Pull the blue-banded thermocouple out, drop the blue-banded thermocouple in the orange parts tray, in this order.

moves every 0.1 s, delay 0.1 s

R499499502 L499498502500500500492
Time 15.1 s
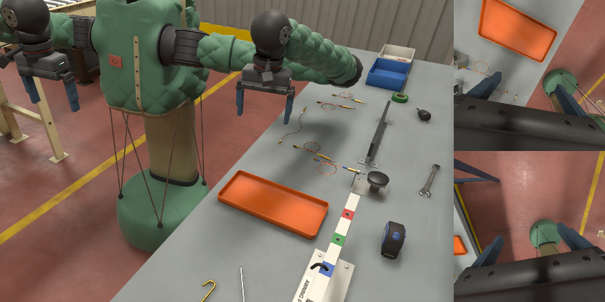C536 R398601432500600500406500533110e286563487 L527609434500600500406500533110e602609518

L504500501500495500500
L511502501500487500483
R500498501 L519505501500483500500
L526507501500482500492
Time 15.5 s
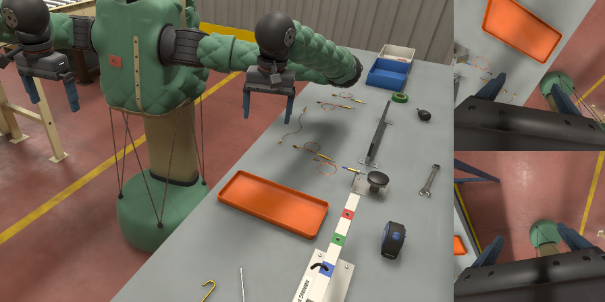C536 R398601432500600500406500533110e286563487 L530610433500600500402500521093e603609520

L531509500499481500500
L532510500499481500492
L532510500500481499500
L534510500500481499491
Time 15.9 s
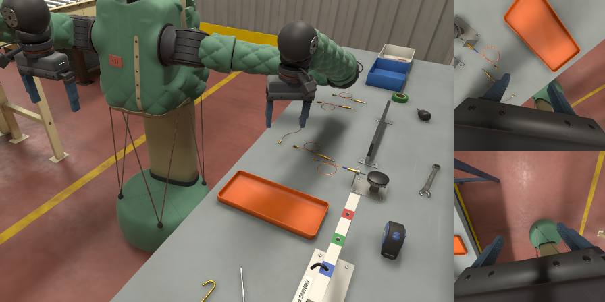C536 R398601432500600500406500533110e286563487 L544615433500600500400499493077e604614528

L533510500500481500500
L533510500500481500492
L533510500500482499500
L533510500500482499492
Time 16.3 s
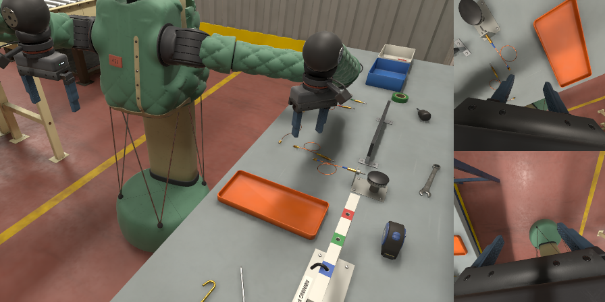C536 R398601432500600500406500533110e286564487 L559620433500600500406500465060e605618536

L532510500499482500500
L534510500499481500492e500510510
L533511500500481500500e499511506
L532513500500481499491e499513506
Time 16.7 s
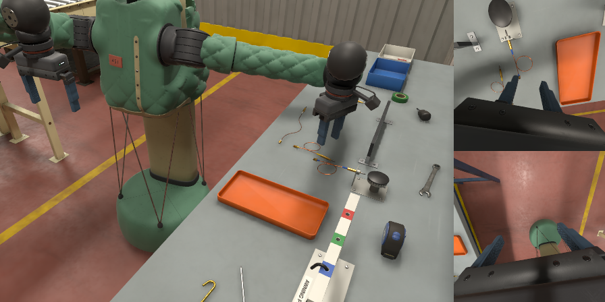C536 R398601432500600500406500533110e286564487 L574625432500600500420500440044e606623542

L530516500500482499500e499511506
L529518500500481499500e498516504
L525518501500481500500e497516502
L520518501499483500500e498510504
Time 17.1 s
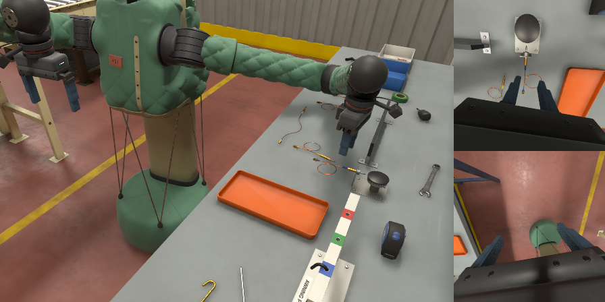C536 R398601432500600500406500533110e286564487 L587634432500600500440500420035e605629545

L513514501499488499500
L508510501
L504505501
L501501501500500500500
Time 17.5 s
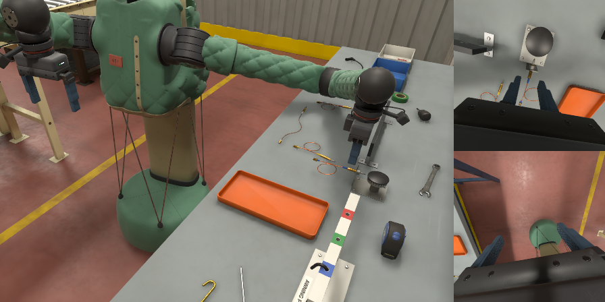C536 R398601432500600500406500533110e285563487 L592640432500600500452500412035e604633548

hold
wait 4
L499497502
L498496502
hold
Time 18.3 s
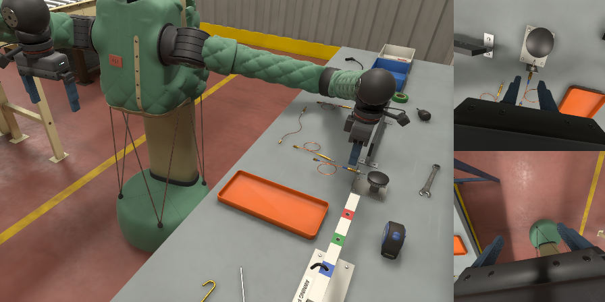C536 R398601432500600500406500533110e286563487 L592640432500600500452500412035e604633548

hold
hold
L500505501500500500496
L500513500500501500490
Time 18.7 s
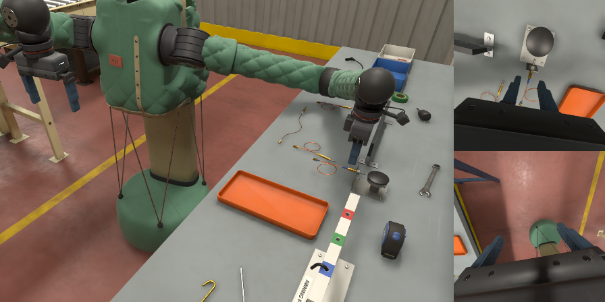C536 R398601432500600500406500533110e286563487 L592640432500600500452500412035e604633548

L500519500
L500520500500501500495
L499516501e501498503
L499509501
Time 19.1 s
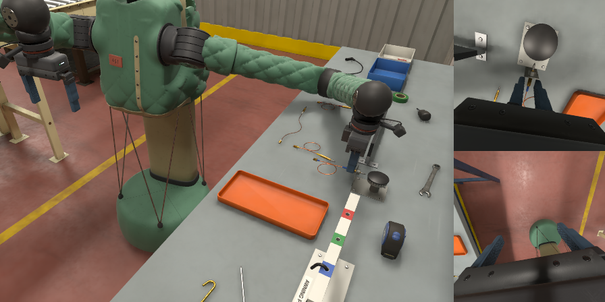C536 R398601432500600500406500533110e286563487 L592649431500600500451500413020e604635550

hold
L500499501
L500498501499500500480
hold
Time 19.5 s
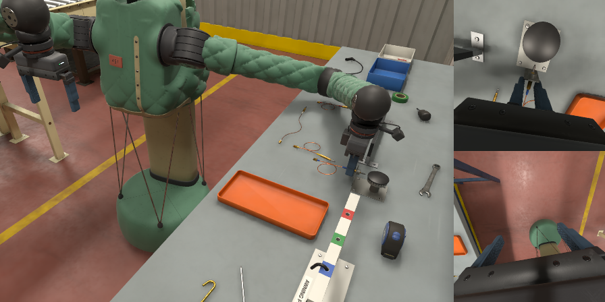C536 R398601432500600500406500533110e286564487 L592651431500600500451500413010e604634551

L499498502500500500500
hold
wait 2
L497498503
L494498505
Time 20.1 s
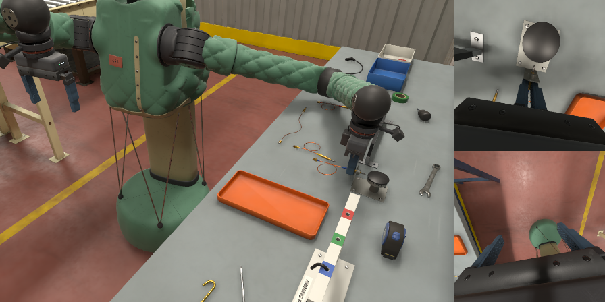C536 R398601432500600500406500533110e286564487 L592651431500600500451500413007e604635551

L490498507
L486498509
L484498510
L483498511
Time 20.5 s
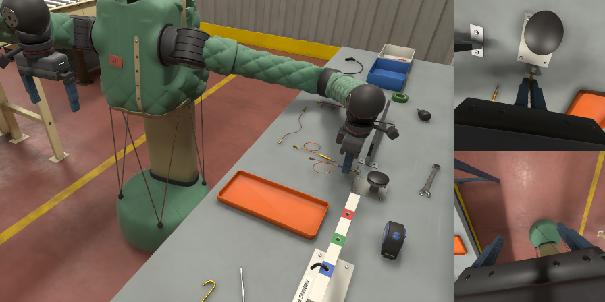C536 R398601432500600500406500533110e285564487 L589651433500600500451500413007e604636553

L484496511
L485492510
L486487509e501495497
L490483507
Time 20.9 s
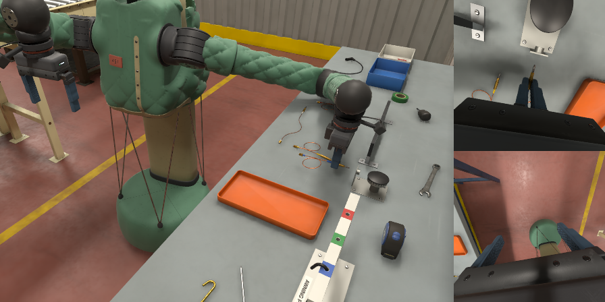C536 R398601432500600500406500533110e286564487 L582649437500600500451500413007e603638554

L493483505
L496487503
hold
L500496501
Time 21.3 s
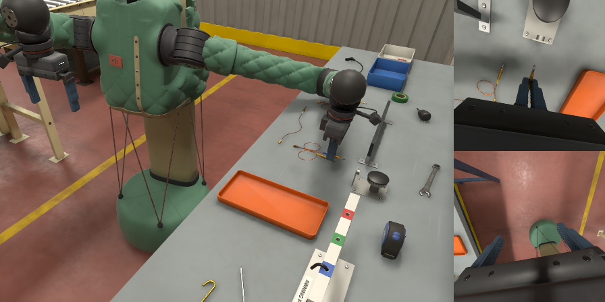C536 R398601432500600500406500533110e286564487 L579643439500600500451500413007e604636553

hold
L499498501
hold
hold
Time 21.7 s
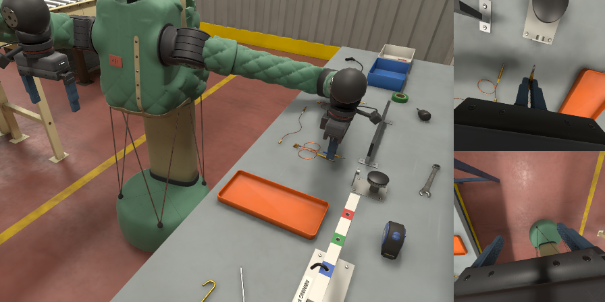C536 R398601432500600500406500533110e286564487 L579643439500600500451500413007e604636553

hold
L492498494
L483498486
L474498478
R499499501 L468498472e502478467
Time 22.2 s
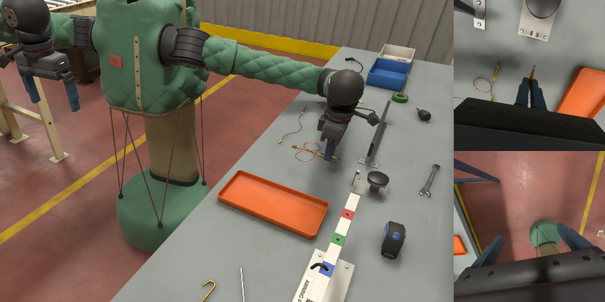C536 R398601432500600500406500533110e286564487 L575643436500600500451500413007e604635550

L464497468
L462498467
L462498467
L463500468e494481457
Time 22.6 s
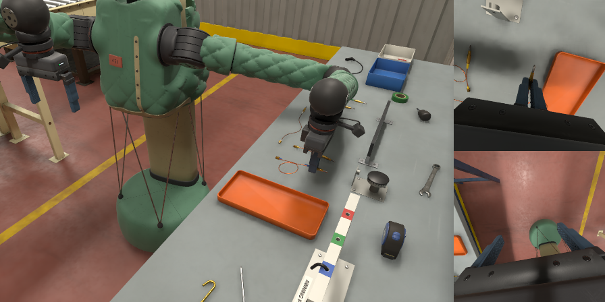C536 R398601432500600500406500533110e286564487 L561643422500600500451501413007e604626534

L466509471499501501500e493485462
L471519475e493486468
L482525485e495491480
L492526494
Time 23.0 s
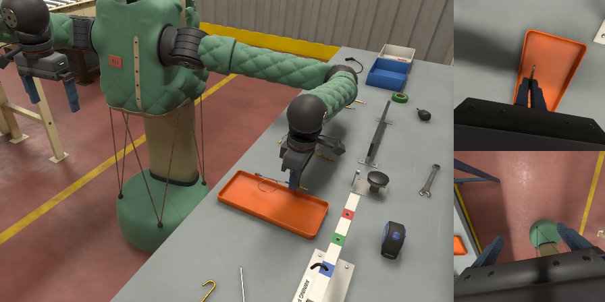C536 R398601432500600500406500533110e286564487 L547648409500600500450500413007e602619519

L498519500499500500500
L499511501
L499504501
hold
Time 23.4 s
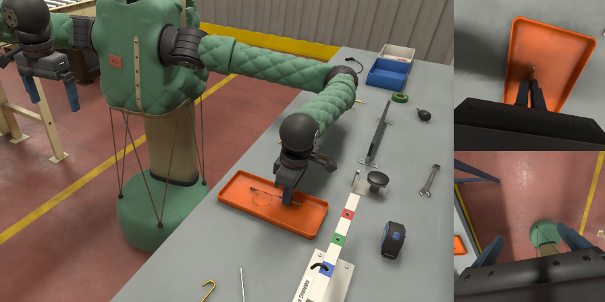C536 R398601432500600500406500533110e286563487 L545657407500600500450500413007e602619518

hold
hold
hold
hold
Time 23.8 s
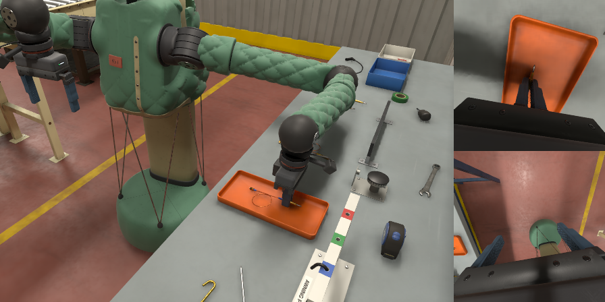C536 R398601432500600500406500533110e286564487 L544658406500600500450500413007e602619518

hold
hold
hold
hold
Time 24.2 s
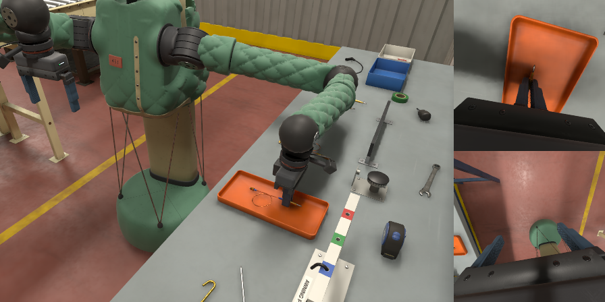C536 R398601432500600500406500533110e286564487 L545658407500600500450500413007e602619519

L501498502500500500518
hold
hold
hold
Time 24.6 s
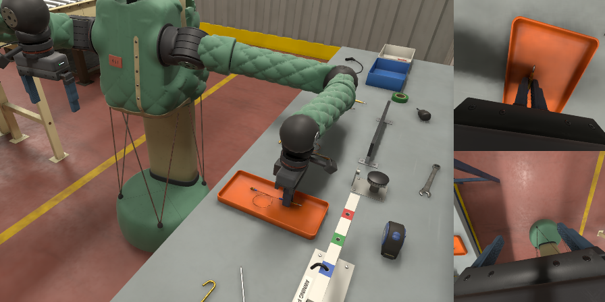C536 R398601432500600500406500533110e286564487 L545658407500600500450500413019e602620519

L499498501500500500503
L499492501
L499484501500500500522
L499475502
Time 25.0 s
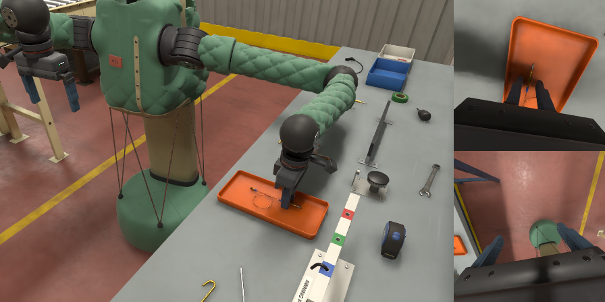C536 R398601432500600500406500533110e286564487 L545657407500600500450500413028e602620519

L498467502500500500521
L495460503
L492456505500500500520
L489458507
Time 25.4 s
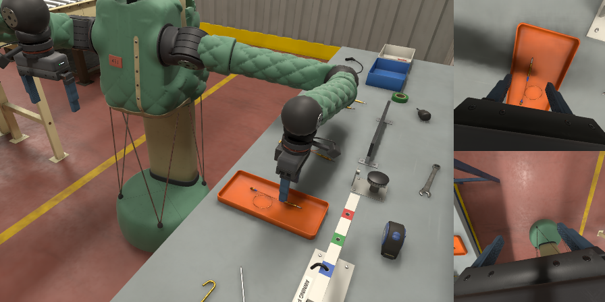C536 R398601432500600500406500533110e286564487 L544644407500600500450500413070e601618516

L488463508500500499521
L489469508
L491477506
L495486504
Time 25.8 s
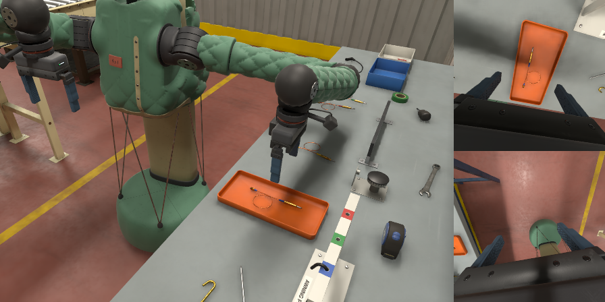C536 R398601432500600500406500533110e286564487 L539628410500600500450500413110e600615512

L498494503
hold
hold
hold
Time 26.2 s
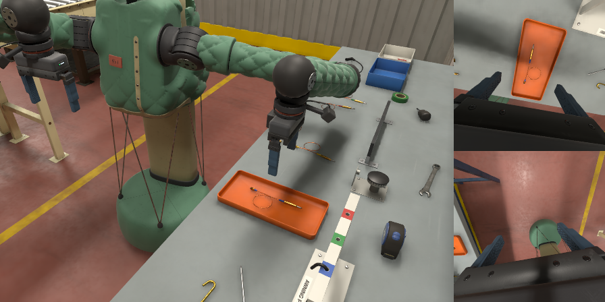C536 R398601432500600500406500533110e286564487 L538625410500600500450500413110e600614512

hold
L499498501
hold
L499498501
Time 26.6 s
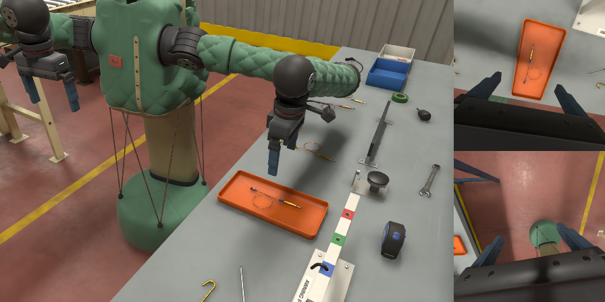C536 R398601432500600500406500533110e286564487 L538625410500600500450500413110e600614511

hold
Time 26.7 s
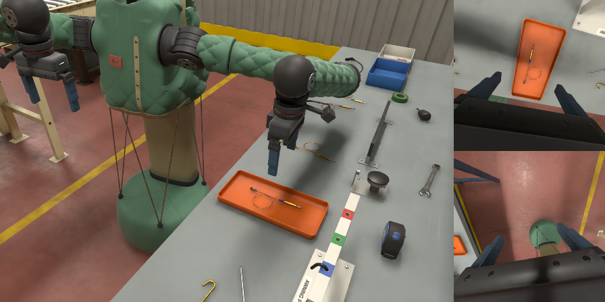C536 R398601432500600500406500533110e286564487 L538625410500600500450500413110e600614511

hold
hold
hold
hold
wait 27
done
